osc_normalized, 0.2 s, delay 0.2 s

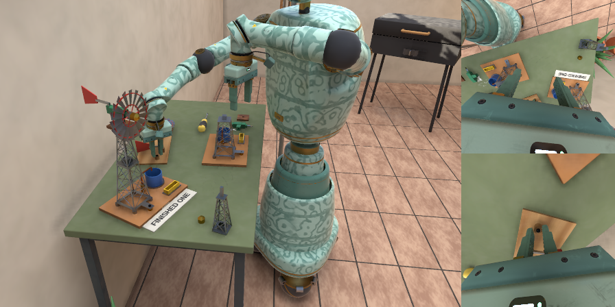R 626 -118 39, 1 -11 -99, 100 8 0, 18. L 422 156 306, 0 0 -100, 89 45 0, 67. Base. Camera 939 1034 729, -41 -75 -51, -88 48 0

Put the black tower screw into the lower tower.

[0.002, 0.002, -0.003, 0.000, 0.000, 0.000, 0.67, 0.000, 0.000, 0.000, 0.000, 0.000, 0.000, -0.22, 0.000, 0.000, 0.000]
